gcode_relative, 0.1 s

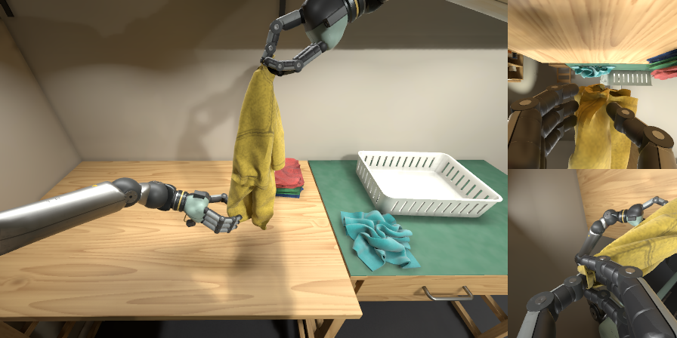R 602 -12 540, -16 81 -56, -7 -58 -81, 0, tips 0 -9 144, 23 -5 144, 0 9 149, -23 -6 144. L 590 77 125, 4 -94 -35, 100 2 6, 34, tips 0 27 145, 23 -26 147, 0 -25 147, -23 -25 147. Base. Head 2 36. Camera 143 4 623, 81 3 -59, 4 -100 0

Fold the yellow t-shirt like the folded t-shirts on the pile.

T1 G91 G1 X0.0 Y0.0 Z0.0 A0.0 B0.0 C0.0 S0.0
T2 G91 G1 X0.0 Y0.0 Z0.0 A0.0 B0.0 C0.0 S27.7
T2 M100 (thumb) 0.0 -2.8 -0.9
T2 M100 (middle) 0.0 1.0 -0.2
T2 M100 (ring) 0.0 1.0 -0.2
